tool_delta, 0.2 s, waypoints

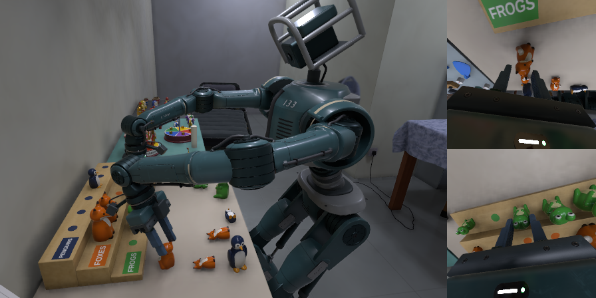R -270 479 830, 1 100 -1, 16 -1 -99, 33. L -131 487 557, 40 91 -11, 27 0 96, 42. Base. Camera 558, 1 38 93, 100 -3 0

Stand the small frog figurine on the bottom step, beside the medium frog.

R500500508500500500491 L505500511500500500500 B500500500
